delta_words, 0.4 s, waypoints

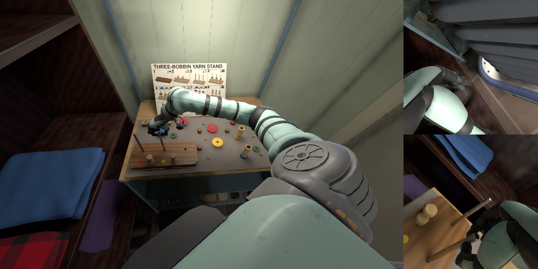R -163 465 367, -3 100 -2, -100 -4 -7, 3, tips 14 27 90, 15 47 92, 6 38 53. L -211 968 -208, 4 96 -28, 13 -28 -95, 81, tips 13 10 103, 18 -89 104, 3 -90 105. Base. Head -36 48. Camera 1434, 3 77 63, 100 -4 0

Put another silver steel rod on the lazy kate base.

R up 2 tipaway 1 cw 1 tipright 2 open 10t500493500i499509500m500499503 L right 0t500500500 B500500500
